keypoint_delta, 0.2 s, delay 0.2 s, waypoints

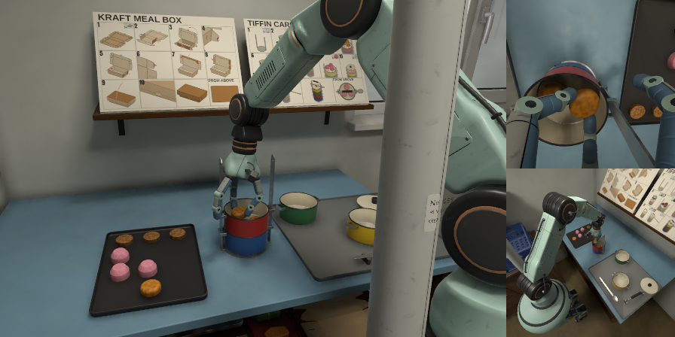R -29 419 783, -10 99 -10, -97 -7 22, 63, tips 0 -28 148, 57 32 147, -23 12 147. Base. Camera 545, 1 37 93, 100 -3 0

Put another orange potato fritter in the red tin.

R499522499488499503515501497t500503499i500500500m503496498 B500500500
